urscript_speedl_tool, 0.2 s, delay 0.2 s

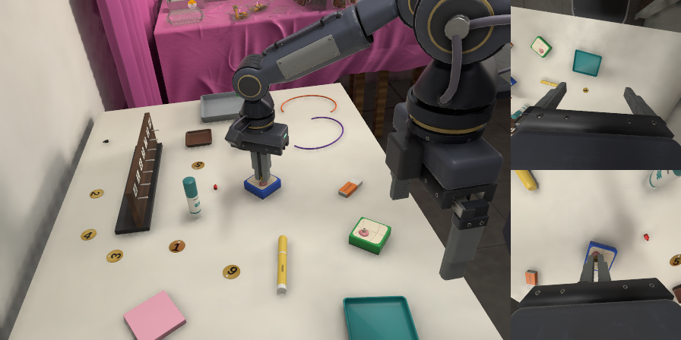R -30 549 725, 0 100 0, -91 0 41, 7. L 153 329 327, 0 100 0, 14 0 -99, 110. Base. Camera 598, -5 59 80, 100 8 0

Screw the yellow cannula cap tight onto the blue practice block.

speedl(in_tool([-0.004, 0.000, 0.000, -0.03, 0.01, 1.94]), a=5) # right
rq_move(216) # right
speedl(in_tool([0.000, 0.000, 0.000, 0.00, 0.00, 0.00]), a=5) # left
rq_move(0) # left
set_base([0.000, 0.000, 0.00])
